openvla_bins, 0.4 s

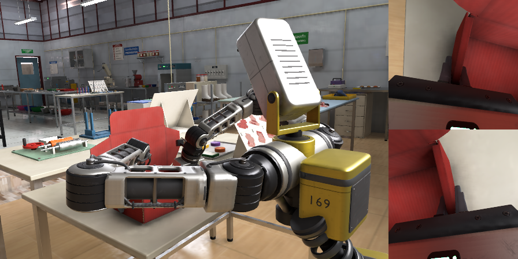R -47 204 1153, -26 86 44, 69 -15 70, 9. L -217 239 981, -27 86 44, 69 -15 71, 9. Base. Camera 432, -3 -98 -18

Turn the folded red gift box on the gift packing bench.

127 99 123 128 128 128 10 127 99 123 128 128 128 10 128 128 128
